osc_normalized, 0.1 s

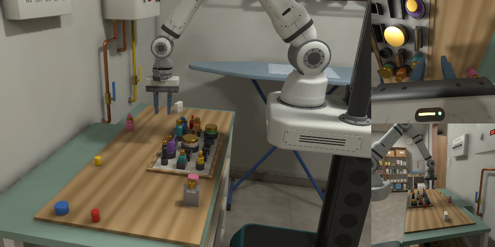R 532 76 147, -1 0 -100, 99 15 0, 33. Base. Camera 236 1168 544, 18 -91 -37, -98 -20 2

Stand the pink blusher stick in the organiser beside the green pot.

[0.111, -0.072, -0.021, -0.006, 0.004, 0.110, 0.18, 0.000, 0.000, 0.000]
